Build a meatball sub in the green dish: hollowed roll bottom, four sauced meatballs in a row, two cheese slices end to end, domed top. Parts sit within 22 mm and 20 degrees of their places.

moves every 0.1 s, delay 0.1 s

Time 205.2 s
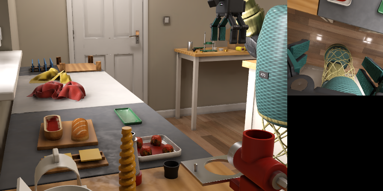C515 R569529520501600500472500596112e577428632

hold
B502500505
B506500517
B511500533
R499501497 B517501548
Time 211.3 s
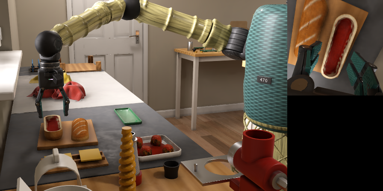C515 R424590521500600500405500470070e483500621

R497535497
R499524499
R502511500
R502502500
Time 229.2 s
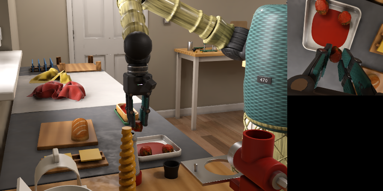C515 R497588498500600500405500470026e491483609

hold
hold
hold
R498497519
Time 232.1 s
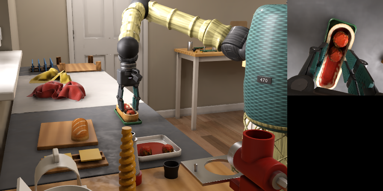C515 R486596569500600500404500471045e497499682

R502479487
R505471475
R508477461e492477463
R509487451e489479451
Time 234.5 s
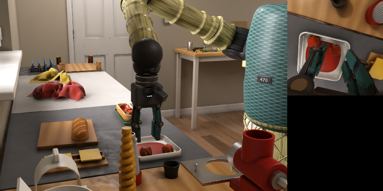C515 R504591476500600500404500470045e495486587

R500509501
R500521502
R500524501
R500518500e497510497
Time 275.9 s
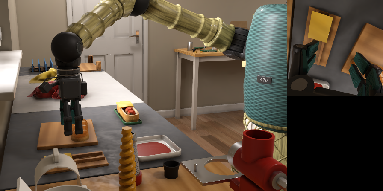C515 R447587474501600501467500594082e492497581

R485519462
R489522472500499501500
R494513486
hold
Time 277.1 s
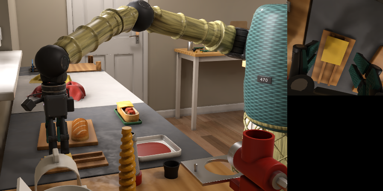C515 R443595462500600500466500594082e496508566

hold
R501511499500501500488
R501522499
R500523499e497515499
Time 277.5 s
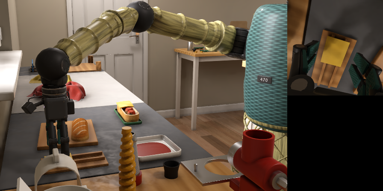C515 R443600462500600501467500594071e496510565

R500515499e498510501
R500507500
hold
hold
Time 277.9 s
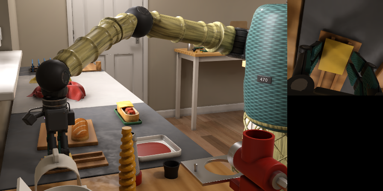C515 R443604462500600500467500594070e495513565

hold
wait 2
R501499500
hold
R501499501
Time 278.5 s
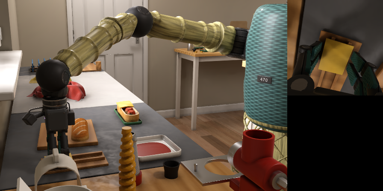C515 R443604462500600500467500594070e495513565

hold
hold
hold
R500500499500500500483
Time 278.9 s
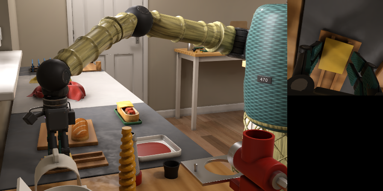C515 R443603462500600500467500594070e495513566

hold
hold
hold
hold
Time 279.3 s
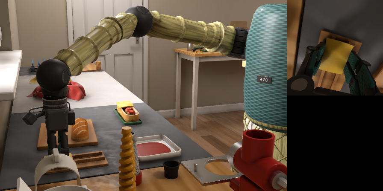C515 R443603462500600500467500594053e495513565

hold
R501494500
R501483500
R502472504
R505465510
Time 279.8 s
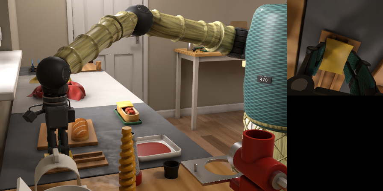C515 R443599462500600500467500594053e495509567

R505471511
R503486505e498494509
Re499502503
hold
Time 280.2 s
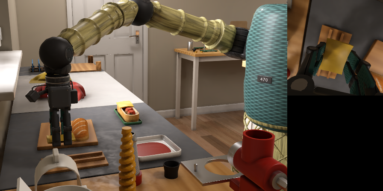C515 R445589465500600500467500594053e495504571

hold
R509491519500496500500
R516486536500491500500
R518485543499486500500e489474551
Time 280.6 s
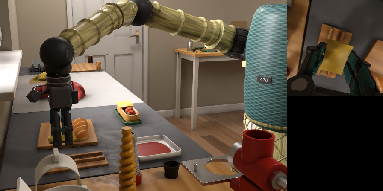C515 R447588470500600501463499593053e493497580

R519491540500483499500e490483547
R517497536501481499500e492489543
R517499536501481499500e494491541
R518499538500481499500e495492541
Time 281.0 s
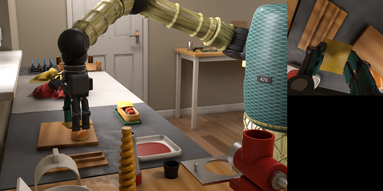C515 R454585487500600500440500580053e489491599

R517499538500481500500e495494541
R517500537501481500500e496496540
R517500536501481499500e497497539
R517500537501481499500e498499539
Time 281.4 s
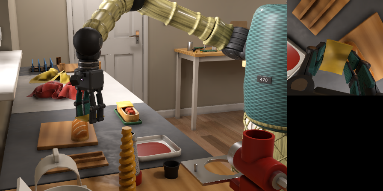C515 R461584504499600500420500560053e487489618

R517500537501481499500e499501540
R517500537501481499500
R517500536501481500500
R517499536500481500500
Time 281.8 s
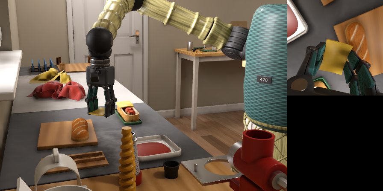C515 R468585520500600500406500535053e487488635

R518499537500481499500e503506541
R517500537501482499500e503509540
R516501537501482499500e504509539
R516500536501481500500e506508539
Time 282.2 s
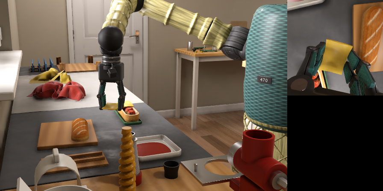C515 R475585536500600500400500507053e489491653

R517500537501481500500e507510540
R519501539501482499500e509512543
R518503540501484499500e510515543
R517511538501489500500
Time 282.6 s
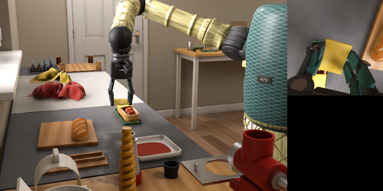C515 R483585553500600500402500479053e493497672

R515518532500494500500
R510519519
R503515506
R500509499
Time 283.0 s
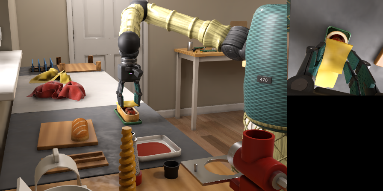C515 R488592565500600499404499471053e495502681

hold
hold
hold
hold
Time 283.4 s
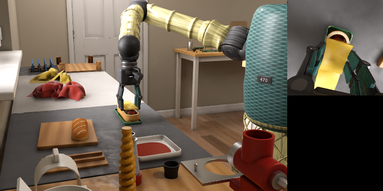C515 R487593565500600500404500471053e494502680

R500500500500500500517
hold
hold
hold
